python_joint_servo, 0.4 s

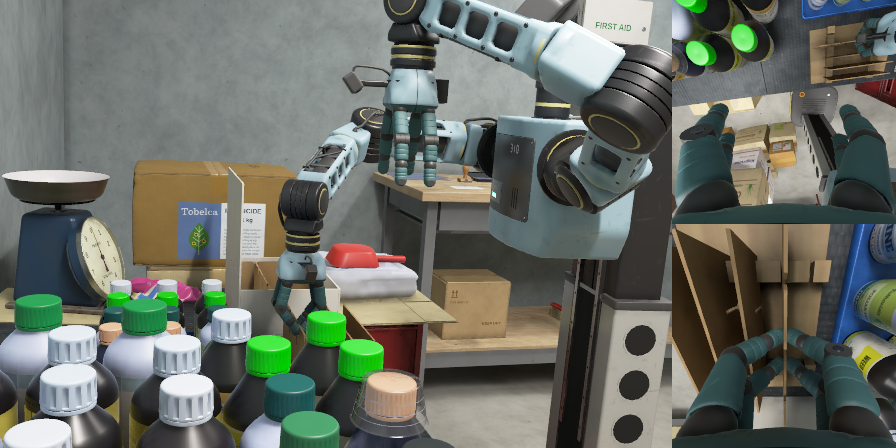R joints 96 -1 -115 69 106 -68 57, 490 45 834, 0 1 -100, 99 15 0, 0, tips 19 -5 130, 19 8 131, -19 7 130, -19 -6 130. L joints 144 66 -111 111 -59 109 -43, 372 290 1136, 0 0 -100, 0 -100 0, 112, tips 19 66 131, 19 -66 131, -19 -66 131, -19 66 131. Torso joints 652. Base. Camera 565 1209 1226, -11 -98 -18, -99 10 6
right.servo_j([1.680, -0.012, -2.011, 1.208, 1.841, -1.195, 1.000])
right.gripper.move(0.000)
right.move_thumb(0.019, -0.005, 0.130)
right.move_index(0.019, 0.008, 0.131)
right.move_middle(-0.019, 0.007, 0.130)
right.move_ring(-0.019, -0.006, 0.130)
left.servo_j([2.518, 1.155, -1.936, 1.944, -1.035, 1.910, -0.758])
left.gripper.move(0.112)
left.move_thumb(0.019, 0.066, 0.131)
left.move_index(0.019, -0.066, 0.131)
left.move_middle(-0.019, -0.066, 0.131)
left.move_ring(-0.019, 0.066, 0.131)
torso.move(0.652)
base.move(0.000, 0.000, 0.000)

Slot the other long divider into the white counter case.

right.servo_j([1.798, 0.052, -1.969, 1.295, 1.901, -1.269, 1.002])
right.move_thumb(0.019, 0.016, 0.117)
right.move_index(0.019, -0.025, 0.108)
right.move_middle(-0.019, -0.024, 0.108)
right.move_ring(-0.019, 0.026, 0.108)
left.servo_j([2.519, 1.154, -1.936, 1.945, -1.034, 1.910, -0.757])
